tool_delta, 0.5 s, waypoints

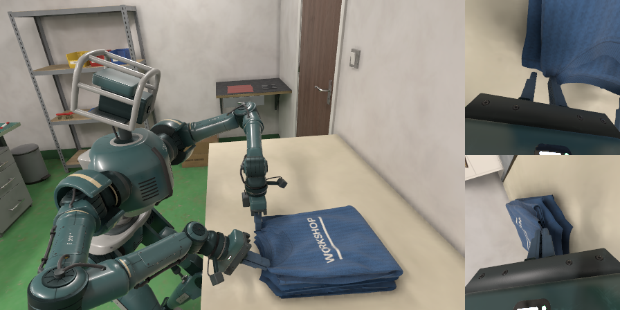R 51 599 552, 85 53 5, -53 85 -3, 2. L 49 609 731, 2 100 1, 4 1 -100, 24. Base. Camera 1467, -2 44 90, 100 6 0

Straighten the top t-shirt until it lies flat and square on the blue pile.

R500500500499500500498 L500500504501499500496 B500500500
